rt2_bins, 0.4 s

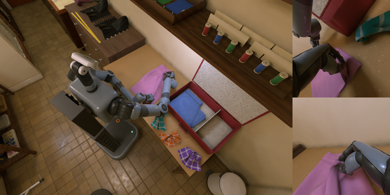R 738 -150 48, 17 81 -57, 98 -20 0, 0, tips 16 32 123, 24 48 124, 6 48 122, -14 43 56. L 376 -194 32, 7 18 -98, -89 45 2, 0, tips 14 -44 121, 24 -55 124, 6 -45 64, -13 -42 57. Base. Camera -113 -524 1218, 38 28 -88, 60 -80 0

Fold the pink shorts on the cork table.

0 128 128 128 128 128 128 255 128 128 128 128 128 128 128 128 128 128 128 128 126 123 126 128 128 128 167 127 155 130 130 104 131 128 128 135 128 129 135 128 128 128
